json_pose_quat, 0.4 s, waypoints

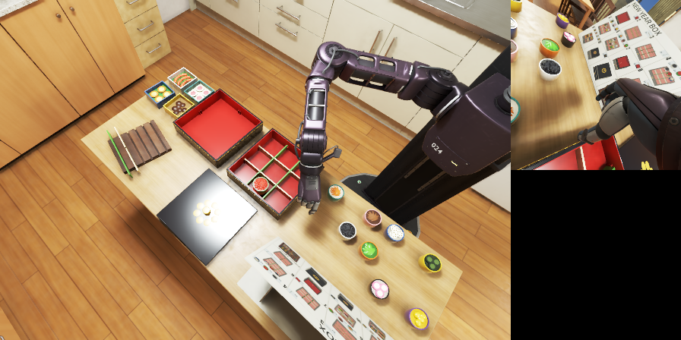R 511 -131 109, 0 -1 -100, 52 85 -1, 43, tips 12 1 105, 12 78 105, 5 36 62, -8 34 56, -18 33 50. Base. Camera 824 19 879, -27 -38 -89, -83 56 2
{"arm": {"position": [0.511, -0.131, 0.109], "rotation": [0.001, 0.272, 0.962, -0.004], "gripper": 0.043, "thumb": [0.012, 0.001, 0.105], "index": [0.012, 0.078, 0.105], "middle": [0.005, 0.036, 0.062], "ring": [-0.008, 0.034, 0.056], "little": [-0.018, 0.033, 0.050]}, "base": [0.000, 0.000, 0.000]}

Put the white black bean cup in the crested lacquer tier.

{"arm": {"position": [0.445, -0.006, 0.089], "rotation": [-0.001, 0.273, 0.962, -0.002], "thumb": [0.012, 0.002, 0.105], "middle": [0.005, 0.036, 0.063], "ring": [-0.008, 0.033, 0.056], "little": [-0.018, 0.033, 0.049]}}
